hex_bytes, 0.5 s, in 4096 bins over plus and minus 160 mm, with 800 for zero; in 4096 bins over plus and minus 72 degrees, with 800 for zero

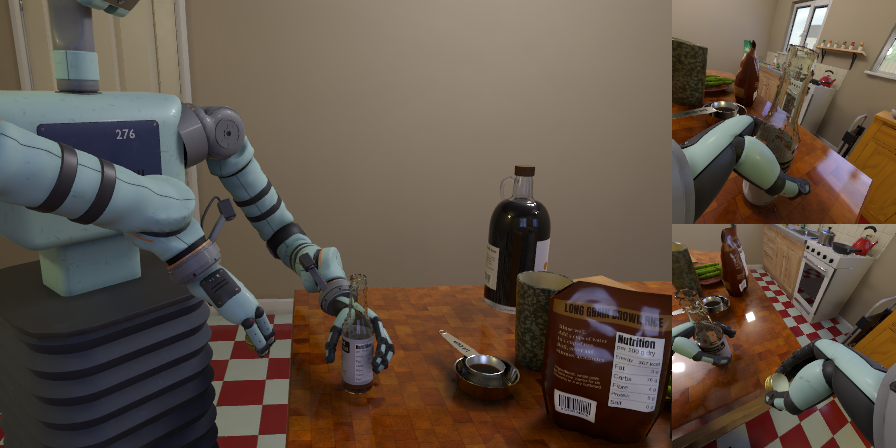R -103 301 594, 19 85 49, 65 27 -72, 21, tips 12 21 104, 17 55 105, 4 55 105. L 25 368 653, -24 47 -85, -96 0 27, 55, tips 13 -6 105, 17 -74 106, 4 -74 105. Camera 429, 0 25 97, 100 0 0

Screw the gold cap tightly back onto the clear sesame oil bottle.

800800800800800800EBC8008008008008008008008008007FF7FF8078008008007BD8007BD800806848800801861801
